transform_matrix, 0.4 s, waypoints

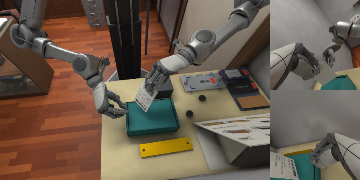R 578 -119 925, 28 68 -67, 92 -38 0, 0, tips 18 45 133, 26 55 136, 6 53 135, -11 45 65. L 547 -9 1012, 25 -55 -80, -31 73 -60, 0, tips 17 -44 133, 25 -56 134, 6 -55 134, -11 -47 60. Base. Camera 810 -116 1423, -54 10 -84, 22 98 -2
right matrix: 0.258 0.924 0.282 0.578 0.621 -0.382 0.684 -0.119 0.740 -0.001 -0.673 0.925; gripper: 0.000; thumb: 0.018 0.045 0.133; index: 0.026 0.055 0.136; middle: 0.006 0.053 0.135; ring: -0.011 0.045 0.065
left matrix: -0.917 -0.312 0.249 0.547 -0.399 0.734 -0.549 -0.009 -0.012 -0.603 -0.798 1.012; gripper: 0.000; thumb: 0.017 -0.044 0.133; index: 0.025 -0.056 0.134; middle: 0.006 -0.055 0.134; ring: -0.011 -0.047 0.060
base: 0.000 0.000 0.000

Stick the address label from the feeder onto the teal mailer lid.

right matrix: 0.258 0.924 0.281 0.578 0.621 -0.381 0.685 -0.119 0.741 -0.002 -0.672 0.925; thumb: 0.018 0.047 0.133; index: 0.025 0.052 0.135
left matrix: -0.994 -0.087 0.067 0.583 -0.110 0.786 -0.609 -0.024 0.000 -0.612 -0.791 1.010; thumb: 0.014 -0.057 0.128; index: 0.024 -0.049 0.131; middle: 0.006 -0.050 0.131
